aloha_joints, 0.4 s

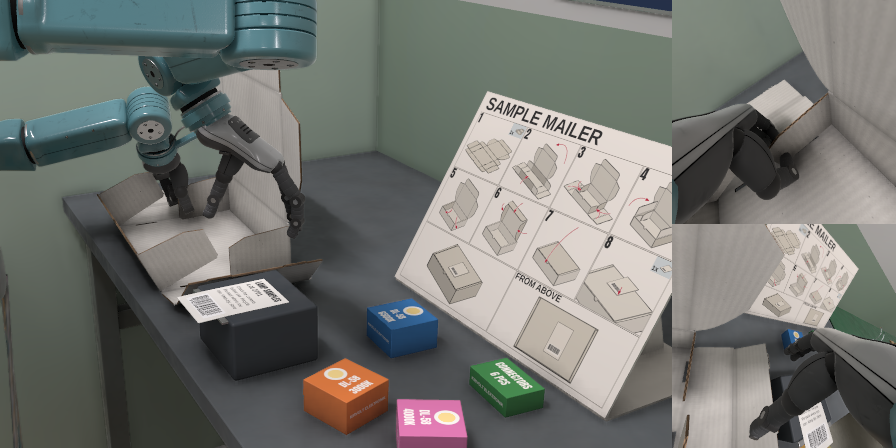R joints 96 33 -109 120 59 -100 143, 435 -178 134, -5 6 -100, 60 -79 -8, 96, tips 15 -13 123, 21 106 124, 4 107 125. L joints 31 9 -31 88 -11 -97 107, 531 189 7, 21 -23 -95, -25 -95 18, 0, tips 18 -35 105, 20 -50 103, 6 -45 63. Torso joints 289. Base. Camera -133 -1095 533, 57 74 -36, 79 -61 0
[0.537, 0.160, -0.545, 1.535, -0.184, -1.692, 1.874, 0.00, 0.018, -0.035, 0.105, 0.020, -0.050, 0.103, 0.006, -0.045, 0.063, 1.676, 0.574, -1.899, 2.091, 1.023, -1.741, 2.492, 1.00, 0.015, -0.013, 0.123, 0.021, 0.106, 0.124, 0.004, 0.107, 0.125, 0.289, 0.000, 0.000, 0.000]

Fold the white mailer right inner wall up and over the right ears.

[0.538, 0.153, -0.552, 1.485, -0.178, -1.662, 1.873, 0.00, 0.019, -0.050, 0.097, 0.022, -0.039, 0.099, 0.006, -0.045, 0.063, 1.550, 0.545, -1.943, 1.969, 0.940, -1.684, 2.563, 1.00, 0.015, -0.013, 0.123, 0.021, 0.106, 0.124, 0.004, 0.106, 0.125, 0.289, 0.000, 0.000, 0.000]
